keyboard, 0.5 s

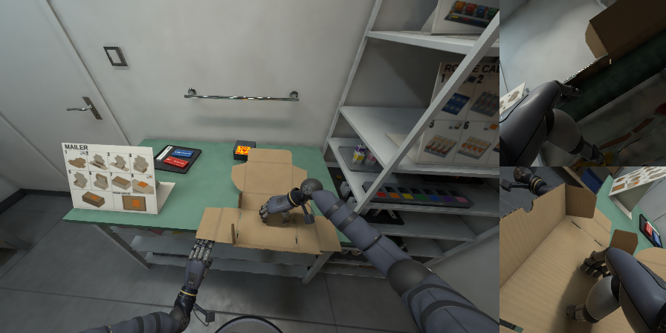R 102 624 365, 0 100 1, -100 0 9, 63, tips 15 7 124, 20 86 125, 4 85 125, -13 86 122, -28 88 109. L -160 722 283, 25 37 89, -10 93 -36, 96, tips 15 12 123, 21 -106 124, 4 -106 125, -12 -107 122, -28 -104 102. Base. Head 5 42. Camera 1441, 0 67 75, 100 0 0

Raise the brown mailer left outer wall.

R> x3 L> d5 r22 s1 k1
